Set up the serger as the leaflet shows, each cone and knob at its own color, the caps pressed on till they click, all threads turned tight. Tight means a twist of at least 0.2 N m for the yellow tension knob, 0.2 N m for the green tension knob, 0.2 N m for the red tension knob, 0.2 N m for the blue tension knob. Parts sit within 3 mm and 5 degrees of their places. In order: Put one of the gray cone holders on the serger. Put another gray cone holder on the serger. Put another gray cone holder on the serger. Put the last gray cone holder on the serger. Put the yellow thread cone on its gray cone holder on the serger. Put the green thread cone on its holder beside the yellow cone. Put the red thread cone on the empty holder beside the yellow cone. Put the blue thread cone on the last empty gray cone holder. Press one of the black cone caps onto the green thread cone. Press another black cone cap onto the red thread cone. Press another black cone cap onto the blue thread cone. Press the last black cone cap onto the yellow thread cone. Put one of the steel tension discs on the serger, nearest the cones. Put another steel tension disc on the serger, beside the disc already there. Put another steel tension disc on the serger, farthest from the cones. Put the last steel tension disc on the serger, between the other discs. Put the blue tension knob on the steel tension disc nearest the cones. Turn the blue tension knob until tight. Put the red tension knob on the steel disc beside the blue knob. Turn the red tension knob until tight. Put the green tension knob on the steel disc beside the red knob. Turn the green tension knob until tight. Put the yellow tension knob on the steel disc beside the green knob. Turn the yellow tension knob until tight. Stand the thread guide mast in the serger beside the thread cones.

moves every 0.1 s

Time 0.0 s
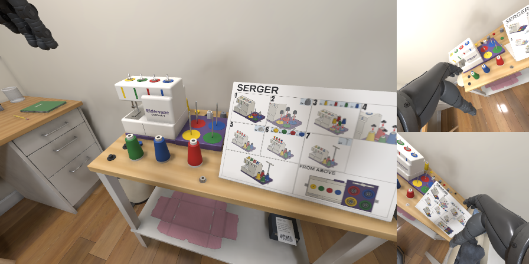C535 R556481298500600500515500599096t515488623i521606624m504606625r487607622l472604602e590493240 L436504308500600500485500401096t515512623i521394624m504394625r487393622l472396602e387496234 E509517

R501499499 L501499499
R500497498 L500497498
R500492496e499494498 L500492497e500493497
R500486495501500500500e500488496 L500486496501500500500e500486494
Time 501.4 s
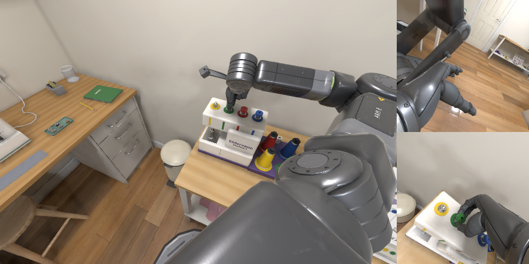C549 R531600370500600501530499595019t514530624i525565625m505562625r490543556l478542551e599558324 L443721164511547412401502489096t515512623i521394624m504394625r487393622l472396602e432632188 E463549

R497499499499497500500t500499500i499501500
R497499499499494500500t500499500i499502500m500502500
R497499500499479499500t500498500i499502500m500502500
R498500500499460499500t500495500i500505500m500505500r500500501l500500501
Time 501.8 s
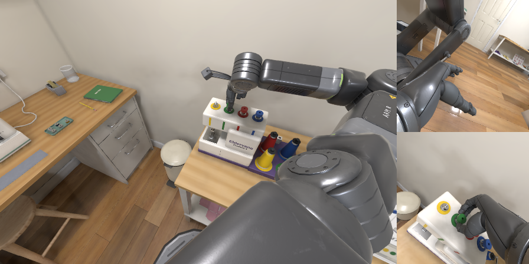C549 R530600370500600500512500599025t514527624i523567626m505566625r490543556l478542551e602554322 L443721164511547412401503489096t515512623i521394624m504394625r487393622l472396602e433632187 E463549

R500500499500449500500t501495500m501505499r500499502l500499503e526450460
R501499498499447500500i500502500m501505500r500498506l501497504
R500498500499451501500m501502500r500499504l500499504e511468474
R499499502500457501500l500499503
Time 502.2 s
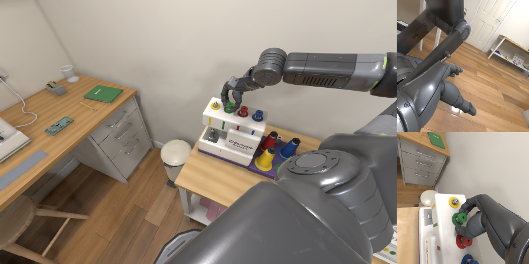C549 R531600369501600499447501585033t514523624i524571626m506571625r490541561l478539555e609538310 L443721165511547412401502489096t515512623i521394624m504394625r487393622l472396602e433632187 E463549

R499499503501461501500r500500502l500500502
R499499503500462501500l501500502
R499498502500462501500r500500502
R499499501500460500500r500500502l500500502e498523511
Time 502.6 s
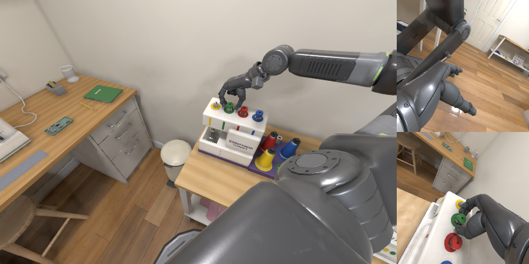C549 R531600370500600500412500548033t514523624i523570626m507571625r490541563l479539557e609538309 L443721165511547412401503489096t515512623i521394624m504394625r487393622l472396602e433632188 E463549

R499500500500455500500l500500502
R498500500500449500500r500500502
R498499501500445500500
R497499501500443500500r500499501
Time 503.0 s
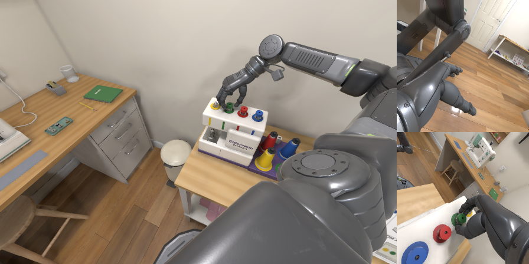C549 R531600370500600500402500481033t514523624i523570626m507571625r490541565l478539559e605550318 L443721165511547412401503489096t515512623i521394624m504394625r487393622l472396602e433632187 E463549

R497499501500444500500
R498500501500448499500
R499499501500465499500
R499499500500484499500
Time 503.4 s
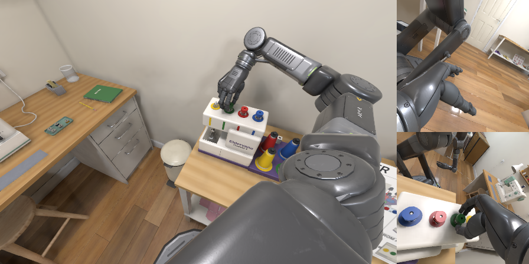C549 R531600370499600500428499430033t514523624i523570626m507571625r490540566l478539559e592562330 L444721164511547412401503489096t515512623i521394624m504394625r487393622l472396602e433632187 E463549

hold
hold
hold
hold
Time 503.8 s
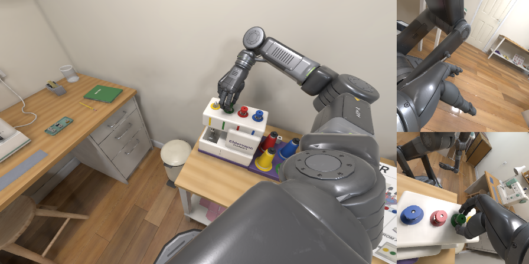C549 R531600370500600500429500429033t514523624i523570626m507571625r490540566l478539559e591563331 L443721164511547412401502489096t515512623i521394624m504394625r487393622l472396602e433632187 E463549

R498500500500502499500t501502500i500497500m500497500
Rt501507500i500495500m500495500
R499500500500503500500t500509500i500495500m500495500
R499500500500503500500t500503500i500494500m500495500
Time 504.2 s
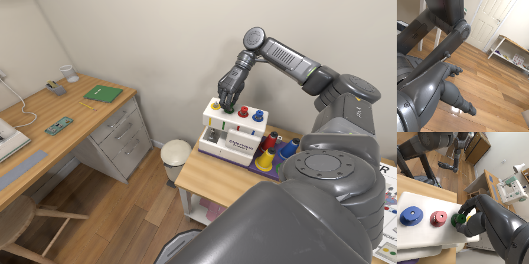C549 R531600370500600500427500431023t515528624i524566626m507566625r490540566l478539559e592562331 L444721164511547412401503489096t515512623i521394624m504394625r487393622l472396602e433632187 E463549

R499500500500503500500t500498500i500495500m500495500
R498500500500506500500t502514496i499492498m499493498r500500499
R499500500500523500500t504532488i498486495m499487494r500500497l501500497
R500500501500541500500t506543478i497481491m499482490
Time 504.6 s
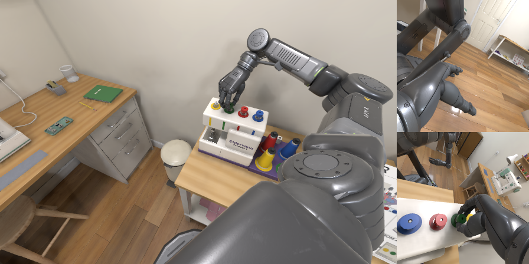C549 R531600370500600500415500447018t515530624i524563625m506563625r490540564l479539558e595560328 L444721164511547412401503489096t515512623i521394624m504394625r487393622l472396602e433632187 E463549

R499499500500552500500t505538482i497482493m499484492r500500497
R499499499501555500500t505539481i497479492m499481491r500500497l500500498
R498499499501556500500t505539480i496478491m500480490l500500498e526463464
R498499500500555500500t505537482i496479492m501481491r500500497l500501498e518466469
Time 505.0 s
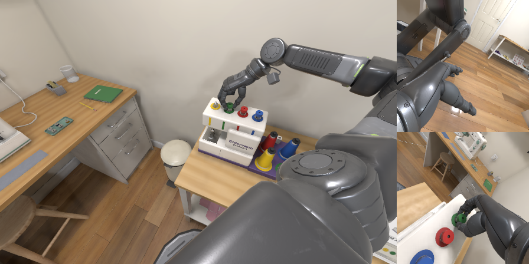C549 R531600370501600500402501518018t514531624i524563625m507564625r491540561l479540555e607546315 L443721165511547412401503489096t515512623i521394624m504394625r487393622l472396602e433632188 E463549

R498499500500549501500t505534485i496482493m500483492r500500497l501501498
R498499500500542500500t505531487i497484494m498485493l500501498
R498499500501538500500t504527489i497486495m498486494r499501498l500501498
R498499500500538500500t504524491i497487496m499487495
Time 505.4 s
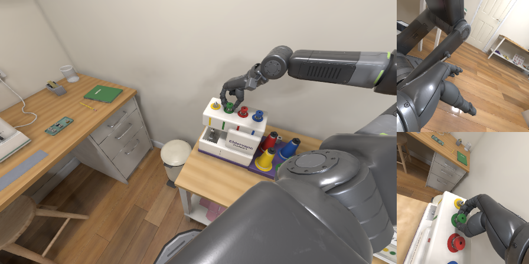C549 R531600370500600500427500568018t514531624i524563625m507564625r490541558l479541552e609537308 L443721165511547412401503489096t515512623i521394624m504394625r487393622l472396602e433632188 E463549

R498500499500538500500t504523492i498488496m499488495l500501498e499499501
R498500500500540500500r500501499e499516508
R498499500500546500500
R498499500500552500500t505524491i497487495m499487494r500502499
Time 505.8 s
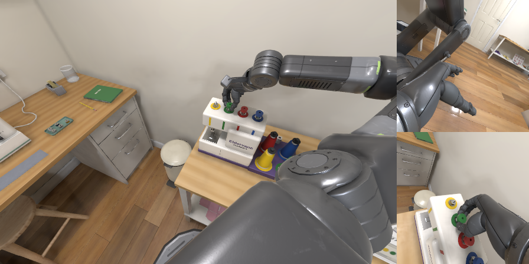C549 R531600370500600500475500597018t515531624i525563625m506564625r490542556l478542551e608540311 L443721164511547412401502489096t515512623i521394624m504394625r487393622l472396602e433632187 E463549

R498500500500556500500t505526490i497485495m499486494
R498499500500552499500t505528489m500485494
R498499500500534499500t505531487i497483494m500484493
hold
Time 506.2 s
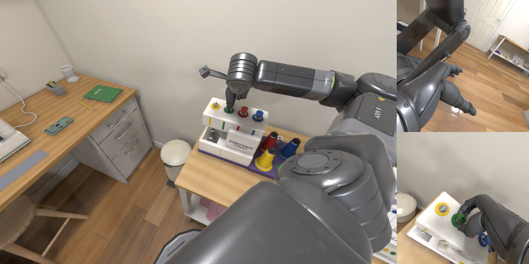C549 R531600369500600501531499595018t515531624i525563625m506564625r490543556l478542551e599558324 L444721164511547412401503489096t515512623i521394624m504394625r487393622l472396602e433632187 E463549

Ri496484494
Rt505530488m500485493
R499499500t504527490i496486495m500487494
Rt502513496i499493498m500493498
R499499499500499500500t500501500i501500500m499500500
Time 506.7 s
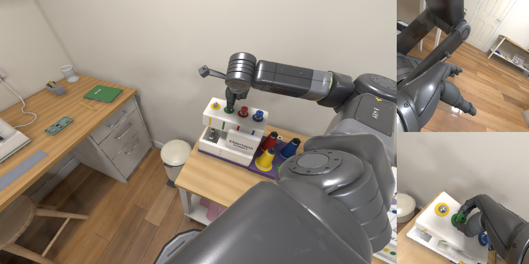C549 R531600370500600500532500595019t515530624i524563625m506564625r490543556l478542551e599558325 L444721164511547412401503489096t515512623i521394624m504394625r487393622l472396602e433632187 E463549

R498499499500498500500t500499500i501501500m499501500
R498499499499497500500t500499500i500501500m500501500
R499499500499484500500t500498500i500501500m500502500
R499500500500464500500t500497499i500502499m500503499
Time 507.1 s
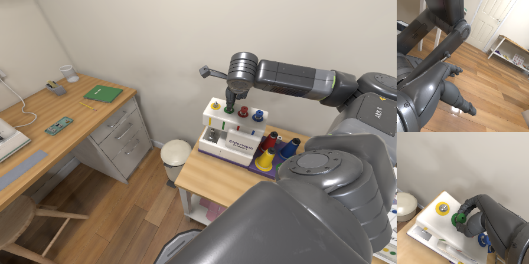C549 R531600369500600500524501597023t515528624i525566626m506567626r490543556l478542551e601556323 L444721164511547412401503489096t515512623i521394624m504394625r487393622l472396602e433632187 E463549

R500500499500451500500t500495500i499505499m500505499r500498503l500499501e528450461
R500499499500448500500m500503500r500498506l500498505
R499498500500450500500i499503500r500499504l500498504
R499499502500454501500r500500503l501499506
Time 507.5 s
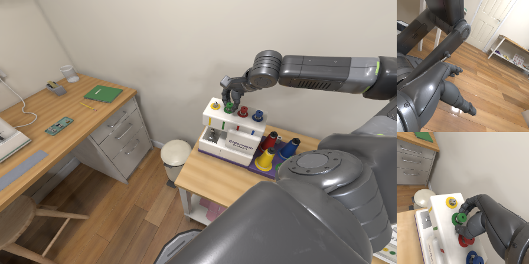C549 R531600369501600499459501591032t515524624i524570625m506571625r490541561l478540554e609540311 L443721165511547412401502489096t515512623i521394624m504394625r487393622l472396602e433632188 E463549

R499499502500459501500r500500502
R499499502500461501500l501500504
R499499501501461501500m501500500r500500502l500500502
R499499502501460501500r500500502
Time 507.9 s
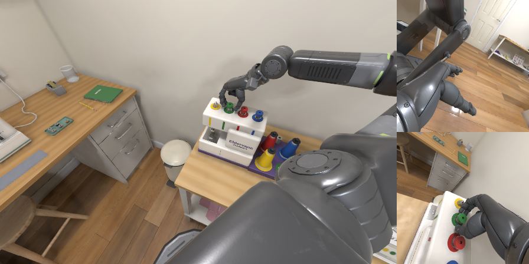C549 R531600370500600499418501557032t515523624i524571625m506571625r490541563l479539559e610538309 L443721165511547412401503489096t515512623i521394624m504394625r487393622l472396602e433632188 E463549

R499499501500457500500r500500502
R498499501500450500500r500500502
R497499501500444500500
R497499501500442500500r500499501
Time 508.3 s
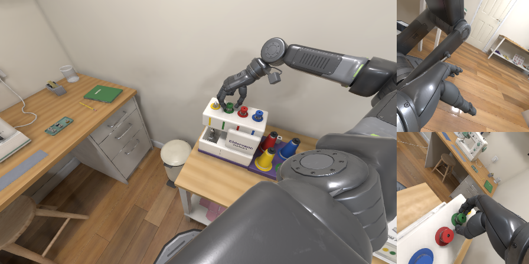C549 R531600370500600500400500497032t515523624i524571625m507571625r490541565l478539559e605548317 L443721165511547412401503489096t515512623i521394624m504394625r487393622l472396602e433632188 E463549

R498500501500442500500
R498500501500442499500
R498499501500452499500
R498499500500472499500
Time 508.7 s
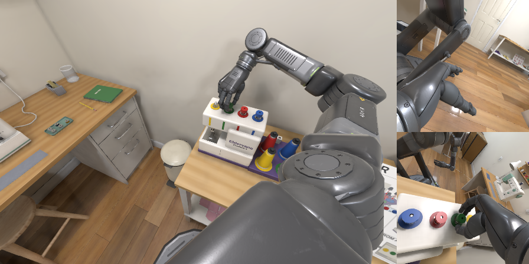C549 R531600370499600500429499430032t515523624i524571625m507571625r490540566l478539559e591563331 L443721164511547412401503489096t515512623i521394624m504394625r487393622l472396602e433632187 E463549

hold
R500500500500498499500
hold
R499499500
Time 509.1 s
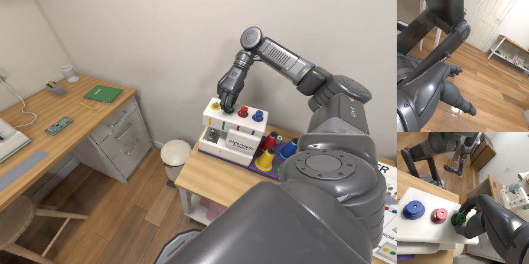C549 R531600370499600500436499423032t515523624i524571625m507571625r490540566l478539559e589564333 L443721164511547412401502489096t515512623i521394624m504394625r487393622l472396602e433632187 E463549

Rt500502500i500499500m500498500
R498499500500502499500t500504500i500493500m500495500
Rt500504500i500491500m500495500
R499499499500503500500t500504500i500496500m500495500
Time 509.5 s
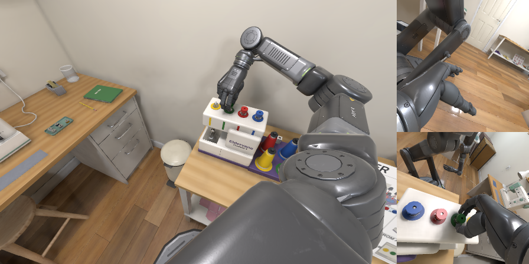C549 R531600370500600500434500425025t515526624i524566625m507566625r490540566l478539559e589564332 L444721164511547412401503489096t515512623i521394624m504394625r487393622l472396602e433632187 E463549

R499499499500503500500t500503500i500501500m500495500
R499500500500503500500t500503499i499497499m500498499
R499500500500505500500t502516495i498490497m499492496r500501498l500500498
R499500500500521500500t502521493i498489497m499490495r500500497l501500497
